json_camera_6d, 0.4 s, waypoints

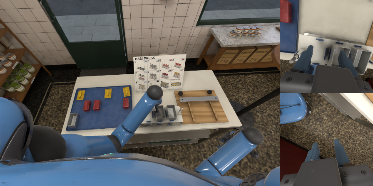R 490 309 708, 0 54 84, 65 -64 42, 40. L 77 70 774, 3 32 95, 100 -6 -1, 65. Base. Camera 1744, 0 -54 -84
{"right": {"position": [0.490, 0.309, 0.708], "rotation": [-0.764, -0.540, 0.352, 0.645, -0.641, 0.415], "gripper": 0.040}, "left": {"position": [0.077, 0.070, 0.774], "rotation": [-0.053, -0.947, 0.318, 0.998, -0.059, -0.009], "gripper": 0.065}, "base": [0.000, 0.000, 0.000]}

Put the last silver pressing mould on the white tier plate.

{"right": {"position": [0.489, 0.309, 0.708], "rotation": [-0.764, -0.540, 0.353, 0.645, -0.642, 0.415], "gripper": 0.040}, "left": {"position": [-0.065, 0.077, 0.792], "rotation": [-0.056, -0.951, 0.305, 0.998, -0.057, 0.005], "gripper": 0.065}, "base": [0.000, 0.000, 0.000]}
